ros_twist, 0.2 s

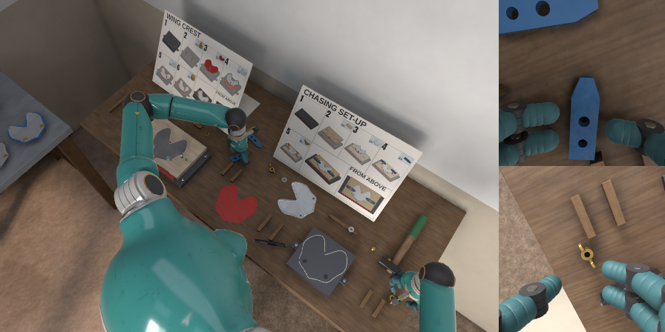R 479 -350 109, 0 0 -100, 11 99 0, 34, tips 0 -26 145, 12 25 146, -12 25 146. L 405 345 9, 1 -1 -100, -15 -99 1, 34, tips 0 26 130, 12 -25 130, -12 -25 130. Base. Camera 32 -259 1266, 26 39 -88, 80 -60 -2

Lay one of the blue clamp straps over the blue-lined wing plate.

right_twist: {linear: {x: 0.000, y: 0.000, z: 0.000}, angular: {x: 0.00, y: 0.00, z: 0.00}}
right_gripper: {position: 0.034}
right_thumb: {thumb_x: 0.000, thumb_y: 0.000, thumb_z: 0.000}
right_index: {index_x: 0.000, index_y: 0.000, index_z: 0.000}
right_middle: {middle_x: 0.000, middle_y: 0.000, middle_z: 0.000}
left_twist: {linear: {x: 0.000, y: 0.000, z: -0.018}, angular: {x: 0.00, y: 0.00, z: 0.00}}
left_gripper: {position: 0.034}
left_thumb: {thumb_x: 0.000, thumb_y: 0.000, thumb_z: 0.000}
left_index: {index_x: 0.000, index_y: 0.000, index_z: 0.000}
left_middle: {middle_x: 0.000, middle_y: 0.000, middle_z: 0.000}
cmd_vel: {linear: {x: 0.000, y: 0.000}, angular: {z: 0.00}}
